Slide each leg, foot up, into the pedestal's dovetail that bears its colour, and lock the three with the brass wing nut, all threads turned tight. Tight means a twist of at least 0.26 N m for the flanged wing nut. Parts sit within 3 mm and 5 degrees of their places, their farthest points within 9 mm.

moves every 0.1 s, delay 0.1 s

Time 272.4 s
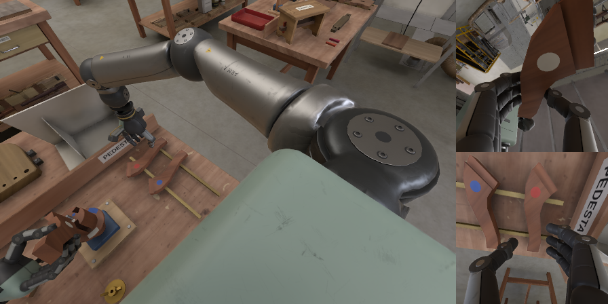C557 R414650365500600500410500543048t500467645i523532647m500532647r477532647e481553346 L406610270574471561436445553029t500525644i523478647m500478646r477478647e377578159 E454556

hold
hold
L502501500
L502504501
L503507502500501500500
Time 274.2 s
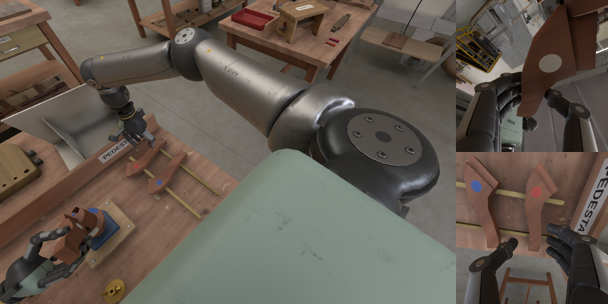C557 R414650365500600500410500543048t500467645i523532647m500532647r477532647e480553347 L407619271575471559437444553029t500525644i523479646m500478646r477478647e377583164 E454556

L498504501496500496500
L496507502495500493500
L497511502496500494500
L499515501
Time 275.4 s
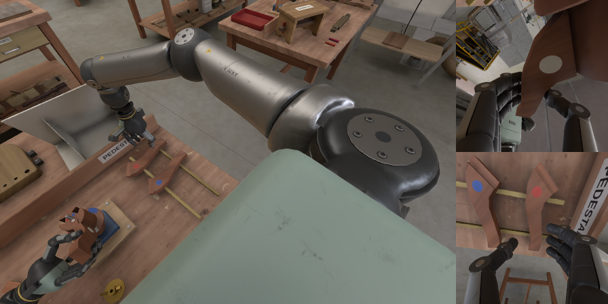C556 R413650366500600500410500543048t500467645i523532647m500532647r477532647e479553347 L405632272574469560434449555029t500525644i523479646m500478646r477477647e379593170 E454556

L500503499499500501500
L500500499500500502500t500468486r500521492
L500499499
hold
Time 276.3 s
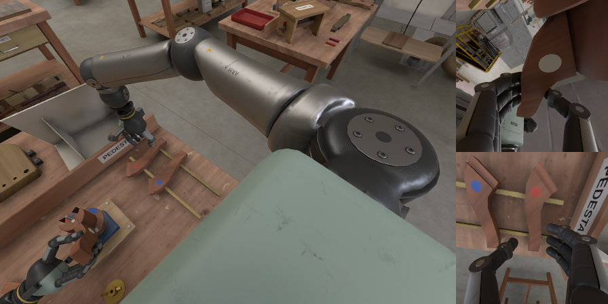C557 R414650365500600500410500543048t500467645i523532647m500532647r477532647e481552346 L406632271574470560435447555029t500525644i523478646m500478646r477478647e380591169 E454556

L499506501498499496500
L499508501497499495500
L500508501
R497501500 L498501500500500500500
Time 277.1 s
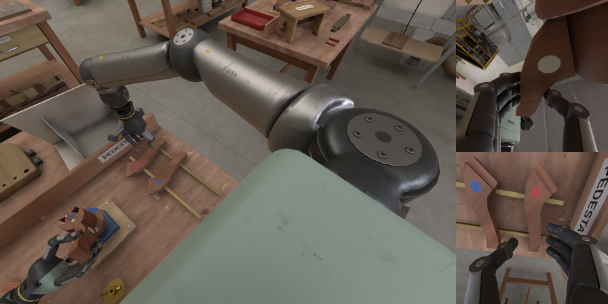C556 R414649366500600500410500543048t500467645i523532647m500532647r477532647e480552346 L406632271573468560433450555029t500524644i523477646m500477646r477476647e380593169 E454556

R501505500 Lt500475490i500516495m500516495r500518494
R500514501 Lt500490497i500506498m500506498r500507498
R498529501 Lt500501500i500499500m500499500r500499500
R497539501500500501500
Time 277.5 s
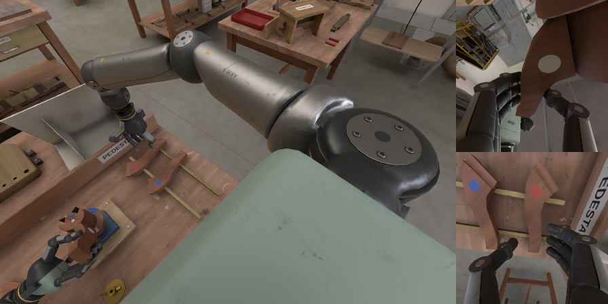C557 R413654366500600500410500543048t500467645i523532647m500532647r477532647e478557344 L405632271573468560433450555030t500524645i523477647m500476647r477476647e380593169 E454556

R498538500 Lt500501500
R500531501 Lt500501500i500501500m500501500r500501500
R501518500 Lt500503500i500499500m500499500r500499500
R502509499 Lt500507500i500494500m500495500r500495500
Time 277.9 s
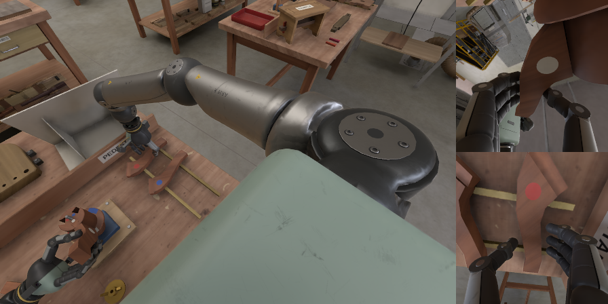C557 R413669366500600500410500543048t500467645i523532647m500532647r477532647e474566338 L405632271573468561433451555034t500526645i523474647m500474647r477473647e381593169 E454556

Lt500507500i500492499m500493499r500493499
Lt500506500i500494499r500495499
Li500498500m500498500r500498500
hold
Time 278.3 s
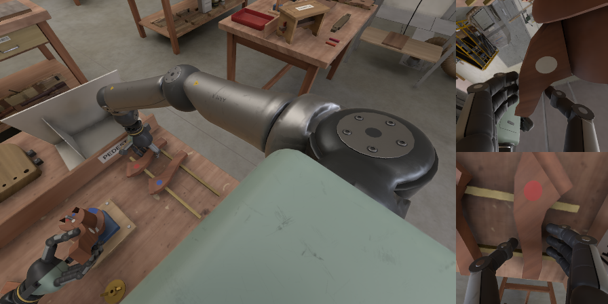C557 R413671366500600500410500543048t500467645i523532647m500532647r477532647e474567338 L405632271573468561433451555046t500532645i523468646m500468646r477468647e381593169 E454556

Lr500501500
R503500499499501500500
R504501499
R503501499
hold
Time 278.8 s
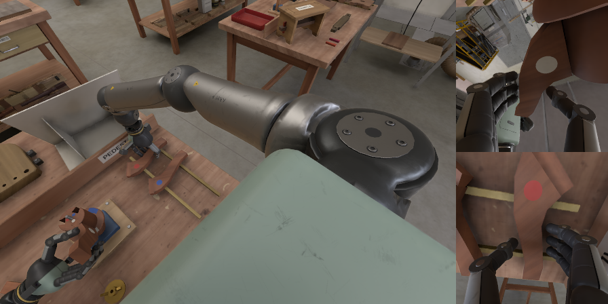C557 R413671366500600499410500544048t500467645i523532647m500532647r477532647e474567338 L405632271573468561433451555048t500533645i523468647m500468647r477468647e381593169 E454556

hold
hold
Rt500504500i500496500m500496500r500496500 Lt500497500i500504500m500504500r500504500
Rt500505500i500495500m500495500r500495500 Lt500495500i500505500m500505500r500505500
Rt500506500i500495500m500495500r500495500 Li500505500m500505500r500505500
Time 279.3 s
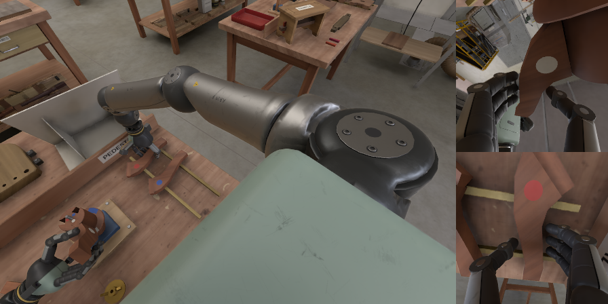C557 R413671366500600499410500544043t500469645i523529647m500529647r477529647e474567338 L405632271573468561433451555043t500532645i523470647m500471647r477470647e381593169 E454556

Rt500506500i500495500m500495500r500495500 Lt500499500i500501500m500501500r500501500
Rt500506500i500495500m500495500r500495500 Lt500492498i500504499m500504499r500504499
Rt500506500i500495500m500495500r500495500 Lt500485496i500508498m500508498r500508498
Rt500501500i500495500m500495500r500495500 Lt500481494i500510497m500510497r500511497
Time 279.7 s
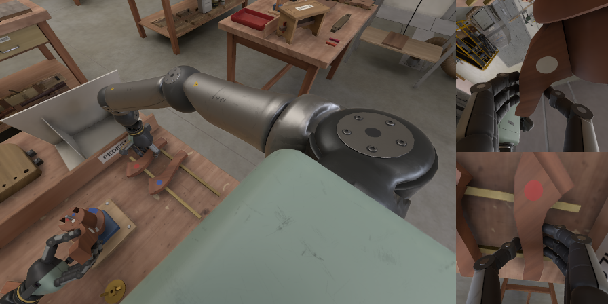C557 R413671366500600499410500544032t500474645i523524647m500524647r477524647e474567338 L405632271573468561433451555033t500524644i523474646m500474646r477473646e381593169 E454556

Rt500502499i500499500m500499500r500499500 Lt500488496i500507498m500508498r500508498
Rt500515495i500494498m500494498r500494498 Lt500505502i500499501m500500501r500500501
Rt500528489i500488496m500488496r500488496 Lt500506502
Rt500535483i500483494m500483494r500483494 Lt500506502r500501501
Rt500533484 Lt500503501r500502500
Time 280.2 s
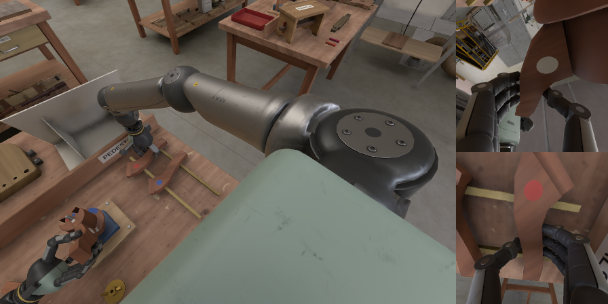C557 R413671366500600499410500544029t500476645i523523647m500523647r477523647e474567338 L405632271573468561433451555036t500527645i523474647m500473647r477473647e381593169 E454556

R503497499i500482494m500481494r500481494 L500499499t500501500
R503493499t500532484 L498499496t500499500r500503499
R502484500 L493499489i500501500
R501473500501498501500 L485499479m500502499
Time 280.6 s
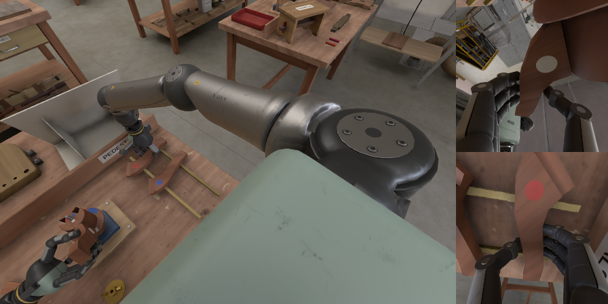C557 R413669366500600499410500544028t500477645i523523647m500523647r477523647e475565339 L404632270573468561433451555037t500528645i523473647m500473647r477473647e381592167 E454556

R500466500503495503500e512475518 L479496475501500501500
R500466500505491505500 L477490477501500504500r500499500
R499468501506488507500 L481480488501500507500r500499500
R498473501507487507500 L488468505502500511500
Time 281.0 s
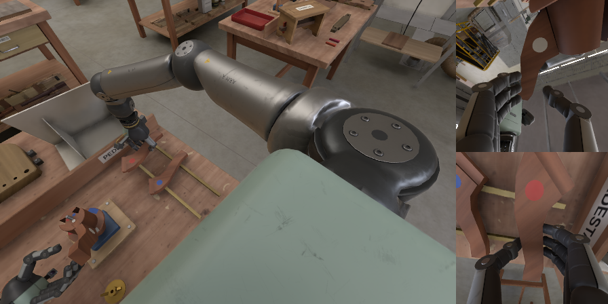C557 R412656366494600505406493535028t500477645i523523647m500523647r477523647e485554349 L394630260574471561435447554035t500528645i523474647m500475646r477475646e380587163 E454556

R497475501508486508500 L493459519503501514500m500499500
R497476501508486508500 L496455525504501516500
R497476501508486508500 L498456527503500516500
R497475501508485508500 L498453529504500517500
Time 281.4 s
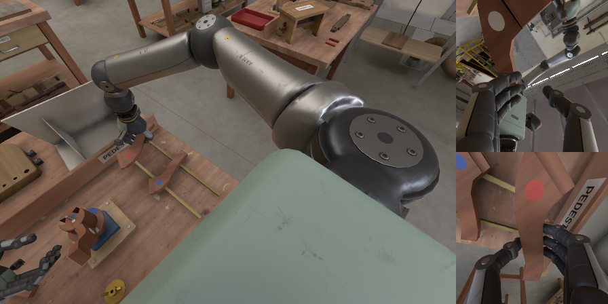C557 R410645367481597515403479513028t500477645i523523647m500523647r477523647e494547355 L391613268579484559448432552035t500528645i523474647m500474646r477474646e372570164 E454556

R497475501508485508500e519486509 L498452529504500518500
R497476501508486508500e518485508 L498453530503500519500e490466511
R497476501508486508500 L498453532504500519500e491470514
R498477501508486508500 L499456532504500518500
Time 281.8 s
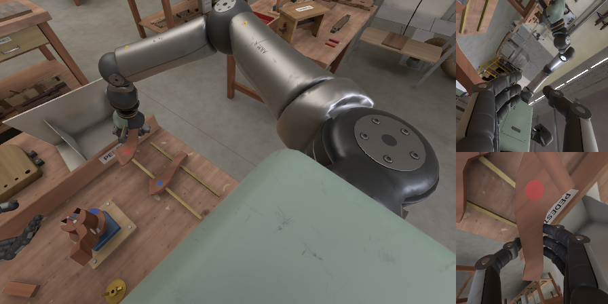C557 R407635367465591521406467488028t500477645i523523647m500523647r477523647e503542358 L390594282581503558469418547036t500528645i523474647m500474646r477474646e368555168 E454556

R496474502508485509500 L498456532504500519500
R497476502507485508500 L499459531503500519500
R497475502508486508500 L499461532504499519500
R497476502508486508500 L499465531504499519500
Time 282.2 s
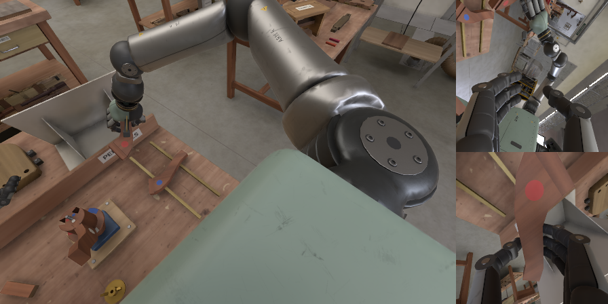C557 R405624368450584523416460463028t500477645i523523647m500523647r477523647e512538361 L388577296578521559493410542036t500528645i523474647m500474646r477474646e366542176 E454556

R497476501508486508500e519495504 L499468531504500519500
R497476502508486508500e518493503 L499470531504500518500
R497476501508485508500 L499473531504500518500
R497476502508485508500 L499477530503500519500
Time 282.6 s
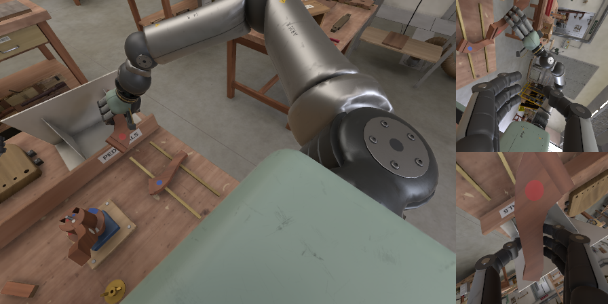C557 R403614369436574520432457441028t500477645i523523647m500523647r477523647e521535362 L387564310569538561519409536036t500528645i523474647m500474646r477474646e366528188 E454556

R496477502508486508500 L499480530503499519500
R496476502508486509500 L499482530504499518500
R496476501508486509500 L499484530504500518500
R496476501508486508500 L499488530504500519500
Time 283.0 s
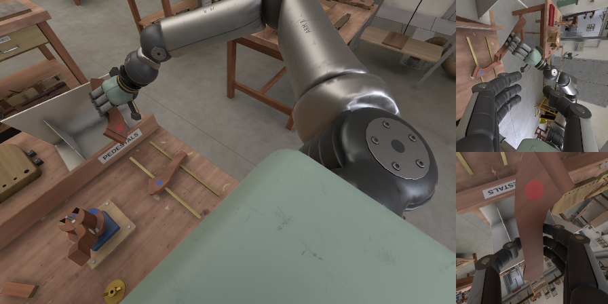C557 R400603370423563514452459423028t500477645i523523647m500523647r477523647e529536363 L386557323557553563544416530036t500528645i523474647m500474646r477474646e370516199 E454556

R496476501508485508500e508498500 L499490530504500519500
R496476502508485508500 L499492530504499519500
R496476502508486508500 L499493529504499518500
R495476501508486508500 L499495529504499518500
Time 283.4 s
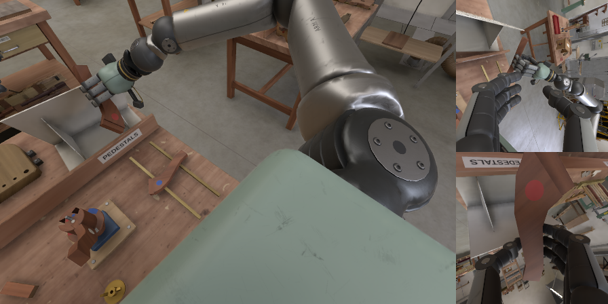C557 R398593371415552503475465410028t500477645i523523647m500523647r477523647e533535363 L385553337540562567566430525036t500528645i523474647m500474646r477474646e376507211 E454556

R495476501508486508500 L499497530504500519500
R495476502508486508500 L498499529504500519500
R495476502508486508500 L499499529504499518500
R496479501507487507500 L499500526504499516500
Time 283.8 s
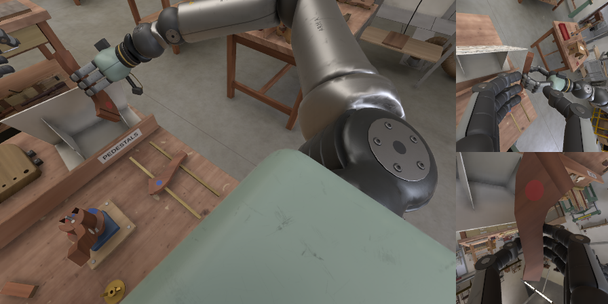C557 R395582372410542490499476403028t500477645i523523647m500523647r477523647e534535363 L383553351522567571584449521036t500528645i523474647m500474646r477474646e383501222 E454556

R497483500505490505500 L499500519503500513500
R498490499503495503500 L499500510502500508500
R498494498502498502500 L500499503
hold
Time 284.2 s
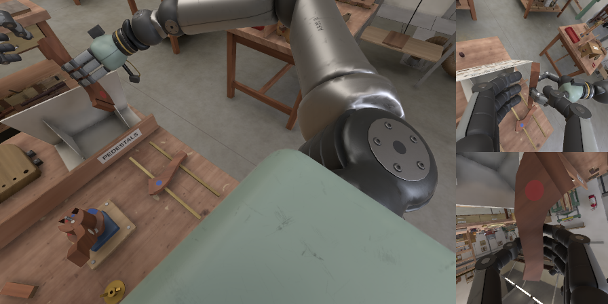C557 R394577372409537482513483402028t500477645i523523647m500523647r477523647e533534363 L383553359512567573591463519036t500528645i523474647m500474646r477474646e386499227 E454556

hold
L500499498
hold
hold
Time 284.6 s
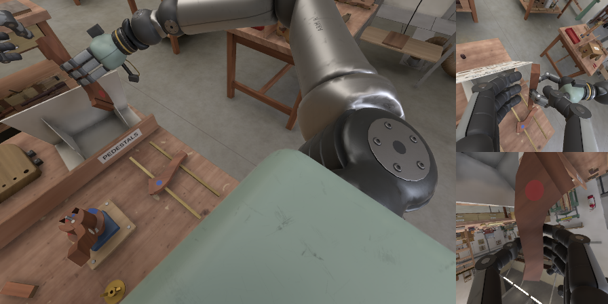C557 R394576372409537481513483402028t500477645i523523647m500523647r477523647e533535363 L383553359511567574591463520036t500528645i523474647m500474646r477474646e387500227 E454556

hold
R500499497 L500499496
R499499497
hold
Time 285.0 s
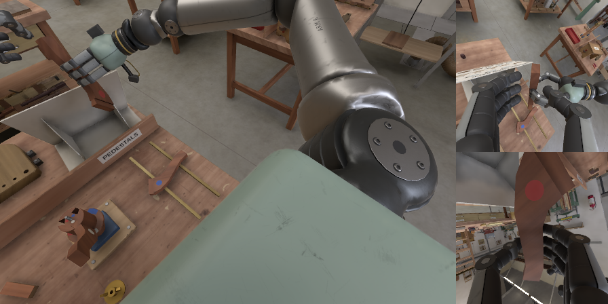C557 R394577372409537482513483402028t500477645i523523647m500523647r477523647e533535363 L383553359512567574591463520036t500528645i523474647m500474646r477474646e386500227 E454556

L500499497
hold
L500500499t500498499i500502499r500501500
Rt500531485i500481493m500481493r500481493 L503507507500501501500
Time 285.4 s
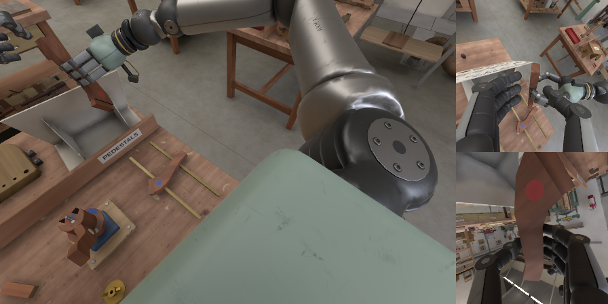C557 R394576372409537482513483402028t500477645i523523647m500523647r477523647e533535363 L382553359512567574591463520035t500527645i523474647m500474646r477474646e386500227 E454556

L507517517501502501500t500494498i500504499m500502499r500503499
L508523524501502500500t500499500i500501500m500502500r500501500
L507523525501502500500t500497500i500501500r500502500
L505517519t500501501i500499501m500499501r500499501
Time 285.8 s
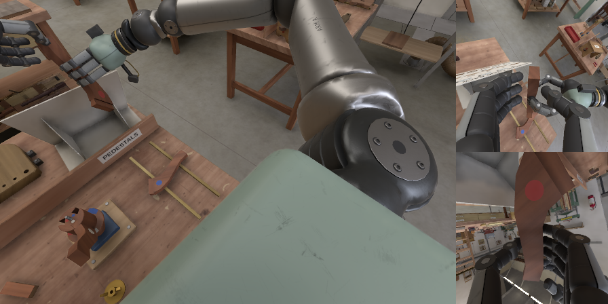C557 R394577372409537482513483402028t500477645i523523646m500523647r477523646e533535363 L386562368514566574591463516031t500524644i523477646m500476646r477476646e388506237 E454556

L503510510m500501500r500500501
L501503502m500501500
L500500498500500500500r500501500
hold
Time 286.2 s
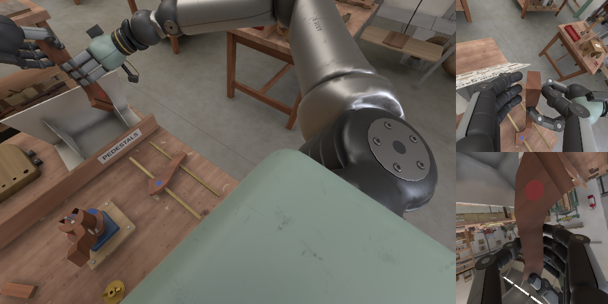C557 R394576372409537482513483402028t500477645i523523646m500523647r477523646e533535363 L386565372514566574592463516031t500525645i523476647m500476646r477476647e389508240 E454556

hold
Lt500499500i500502499r500502499
Lt500495500i500506500m500504500r500505500
Lr500505500
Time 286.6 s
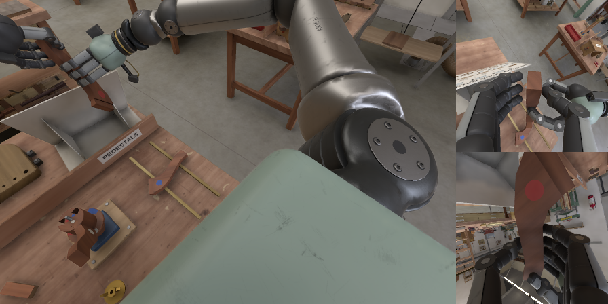C557 R394577372409537482513483402028t500477645i523523646m500523647r477523646e533535363 L386565372514566574592463516029t500524645i523478647m500477646r477478647e389508240 E454556

Lt500495500i500505500m500504500r500505500
Lt500495500i500506500m500504500r500505500
Lt500495500i500506500m500504500r500505500
Lt500501500i500506500m500504500r500505500
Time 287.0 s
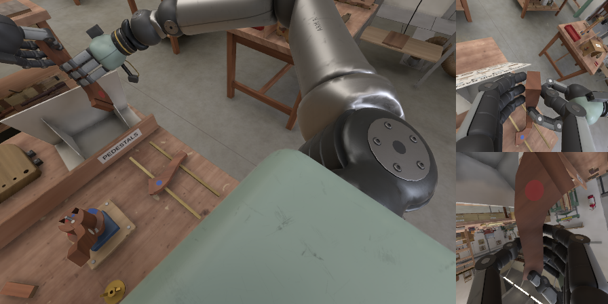C557 R394577372409537482513483402028t500477645i523523646m500523647r477523647e533535363 L386565372514566574592463516019t500519645i523483647m500482646r477483647e389508240 E454556

Li500500499m500504500r500501499
Lm500504500r500500499
Lt500499499m500505500
Lt500495498i500503499m500501499r500502499
Lt500482493i500510497m500507497r500509497
Lt500471486i500516494m500514494r500515494
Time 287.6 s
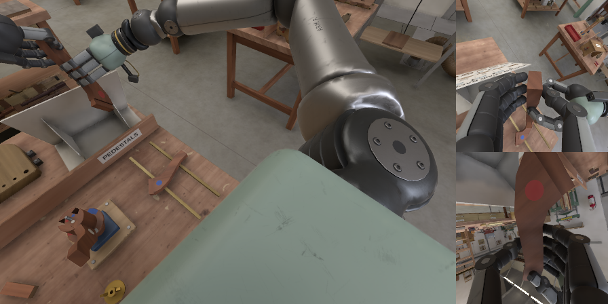C557 R394576372409537482513483402028t500477645i523523646m500523647r477523646e533535363 L386565372514566574592463516016t500519644i523485646m500485646r477486646e389508240 E454556

Lt500468483i500518493m500517493r500517493
hold
hold
Lt500470484m500517493
hold
L500498497
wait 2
Rt500527488i500484494m500483494r500484494
Rt500512496i500493498m500493498r500493498
Rt500499500i500500501m500500501r500500501
Ri500501500m500501500r500501500
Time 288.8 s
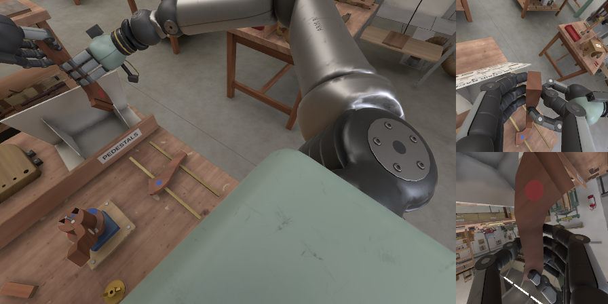C557 R394576372409537482513483402029t500477645i523523647m500523647r477523647e533535363 L386565372514566574592463516014t500518644i523486646m500486646r477486646e389508240 E454556

hold
Rt500500499i500501499m500500499r500500499
Rt500498500i500502500m500502500r500502500
Rt500494500i500506500m500506500r500505500
Rt500490500i500507500m500508500r500508500
Rt500493500i500505500m500505500r500505500
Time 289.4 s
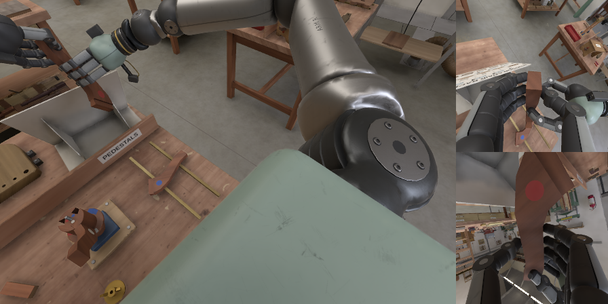C557 R394576372409537482513483402039t500472645i523528647m500529647r477528647e533535363 L386565371514566574592463516014t500518644i523486646m500486646r477486646e389508240 E454556

hold
hold
hold
R503498498e499495499
R507496499e503495499
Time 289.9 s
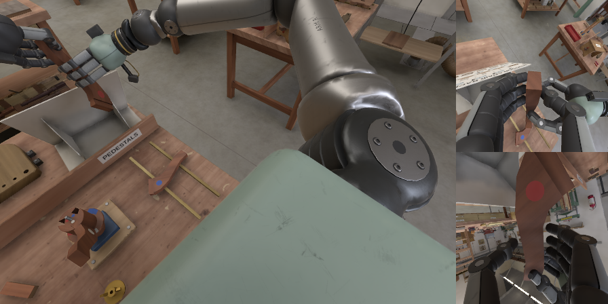C557 R394577372409537482513483402048t500467645i523532647m500532647r477532647e533534363 L386565371514566574592463516014t500518644i523486646m500486646r477486646e389508240 E454556

R517491502
R529487505
R538484506501499499500 L500498496500499500500
R543487506501498499500 L500497492499497499500
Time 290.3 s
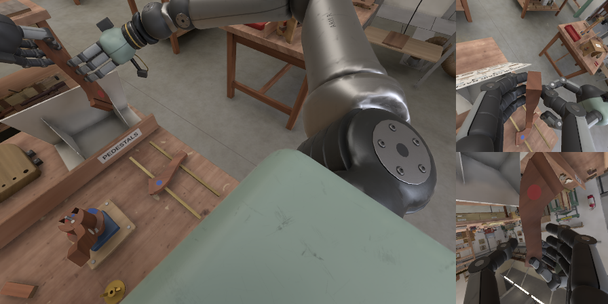C557 R406572374409537481513484402048t500467645i523532647m500532647r477532647e545532361 L386565371513566574592463517014t500518644i523486646m500486646r477486646e389508240 E454556

R537499501503495497500 L497496483498493498500e500490492
R529513496506491495500 L493495473496489498500e499484485
R520525491508488493500 L489495465494485497500
R513533488508486492500 L489495462493483497500
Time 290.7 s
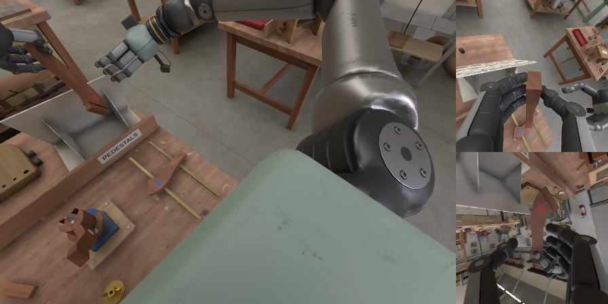C557 R419577373414545474524490403048t500467645i523532647m500532647r477532647e552532360 L382564361504570571586462533014t500518644i523486646m500486646r477486646e387502232 E454556

R511537487509485492500 L489496462493482497500
R512539488509485492500 L490496462493482497500
R512538488509486492500 L490498462493483497500
R511536487509486492500e481502503 L490499463493483497500t500471485i500518492m500517492r500518493
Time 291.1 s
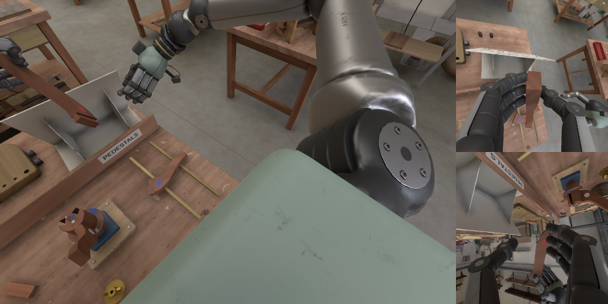C557 R424595368428558463544498410048t500467645i523532647m500532647r477532647e546531361 L377563345488577562573464559014t500518644i523486646m500486646r477486646e388495223 E454556

R511536486509486492500e479505503 L490501462493483497500
R511537486510485492500e478505503 L489503462493482497500
R511537486510485492500e478506503 L489506462493482497500
R510536487509486492500e476503502 L489507463494483497500
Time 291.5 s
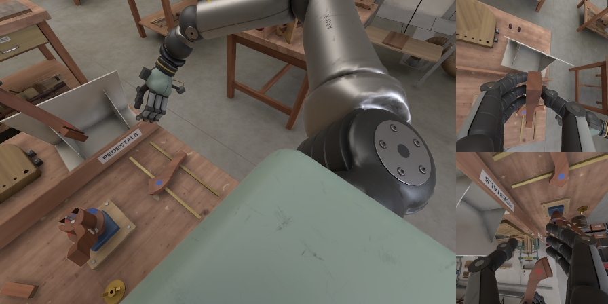C557 R429612363444572458563504423048t500467645i523532647m500532647r477532647e539533363 L372565329476584549552469579014t500518644i523486646m500486646r477486646e389491218 E454556

R510536487509486492500e474504501 L489509463493483497500
R511537486509486492500e472506500 L489511462493482497500
R511537486509486492500e473509500 L489514463493482496500
R511537487510486492500e472508499 L489516464493483496500
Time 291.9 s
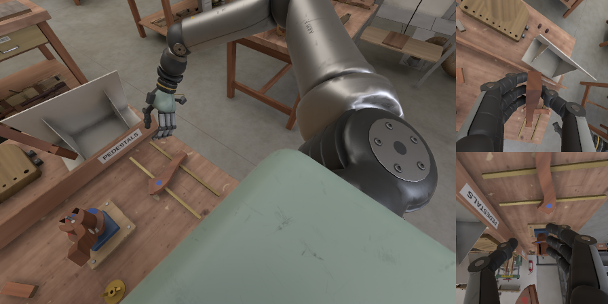C557 R434627358460581458577505436048t500467645i523532647m500532647r477532647e531535363 L367569315469588535531475592014t500518644i523486646m500486646r477486646e389490215 E454556

R511538486510486492500e471509498 L488518463493483497500
R511537486509486492500e471513497 L488520462493482497500
R510534486509486493500 L488522462493482497500
R509531488508488494500 L488524462493483497500
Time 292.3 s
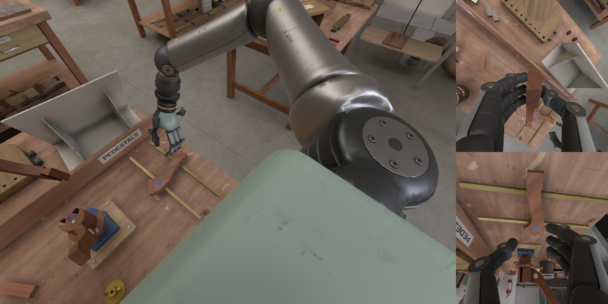C557 R439646352481591464590502457048t500467645i523532647m500532647r477532647e518540362 L361579296466593514501485599014t500518644i523486646m500486646r477486646e387491213 E454556

R507521492506492496500e484512497 L489523463493483497500
R505512495503495497500e490511499 L489524464493482497500
Re494506499 L490524466494483497500
R501500499 L490522469495485498500
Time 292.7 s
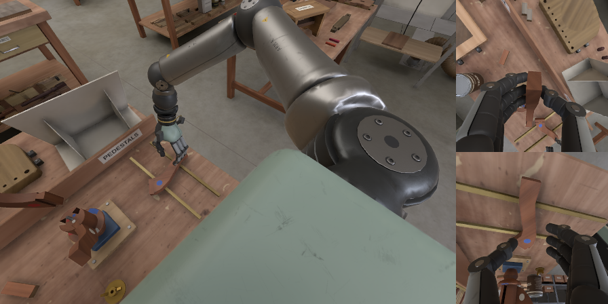C557 R441653350489594468594500465048t500467645i523532647m500532647r477532647e513544362 L355590281468595496475495597014t500518644i523486646m500486646r477486646e384496213 E454556

L493515477496490498500
L496508487498494499500
L499502494
R501499499 L501500498499499500500
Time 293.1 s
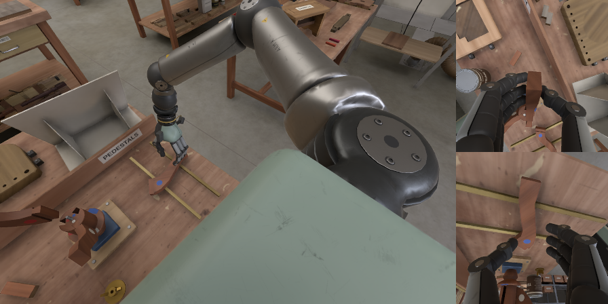C557 R441652350489594468594500465048t500467645i523532647m500532647r477532647e514544362 L353595274471595489464499593014t500518644i523486646m500486646r477486646e382498212 E454556

hold
hold
hold
hold
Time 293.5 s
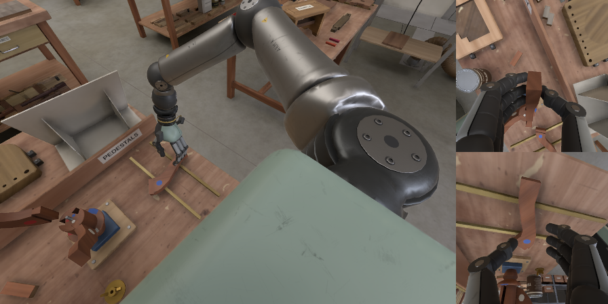C557 R441652350488594468594500465048t500467645i523532647m500532647r477532647e514544362 L353595274471595488464500593014t500518644i523486646m500486646r477486646e382498213 E454556

hold
L502499499
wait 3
L501502499t500472486r500518492
L500504498500500499500e501502505
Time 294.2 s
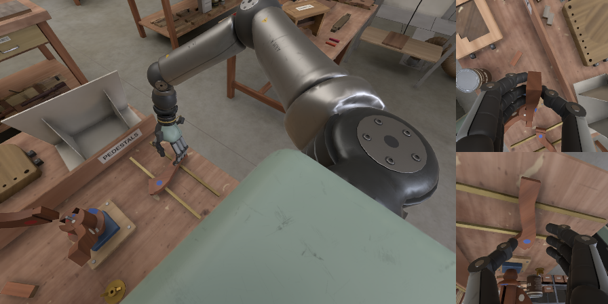C557 R441652350488594468594500465048t500467645i523532647m500532647r477532647e513544362 L353595274471595488464500593014t500518644i523486646m500486646r477486646e382498213 E454556

L500508497499500498500
L500510497498500498500
L500510497
L500507498
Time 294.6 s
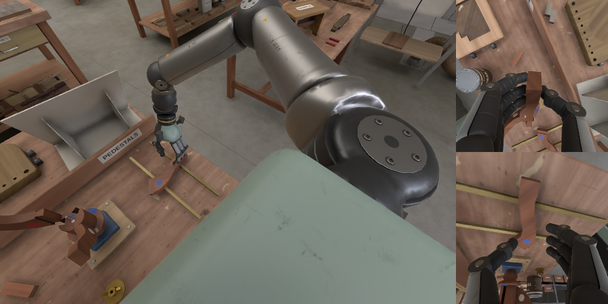C557 R441652350488594468594500465048t500467645i523532647m500532647r477532647e514543362 L353599273473595486464503593014t500518644i523486646m500486646r477486646e381500215 E454556

L500507498
L501508498
L501508499
L502508500
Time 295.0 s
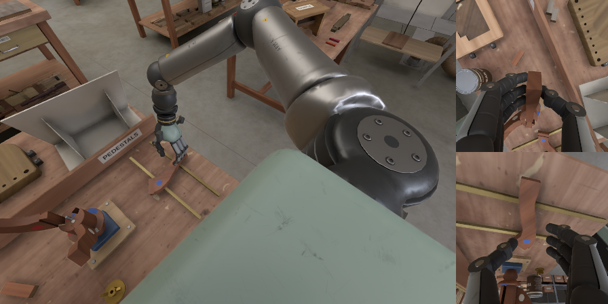C557 R441652350488594468594500465048t500467645i523532647m500532647r477532647e514543362 L352602273472595486464503593014t500518644i523486646m500486646r477486646e380501216 E454556

L503507501500501499500
hold
L506504501
hold
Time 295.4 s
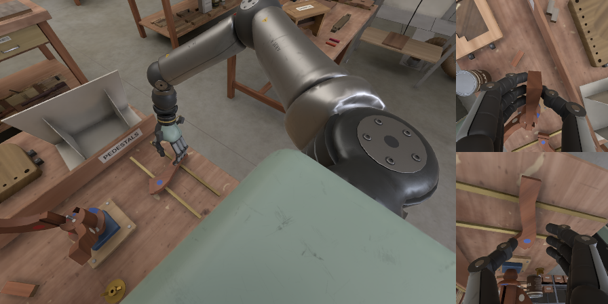C557 R441652350489594468594500465048t500467645i523532647m500532647r477532647e514544362 L352603273473595486464503593014t500518644i523486646m500486646r477486646e380502216 E454556

hold
L506504502
hold
L506501502
L507498501
L506496501
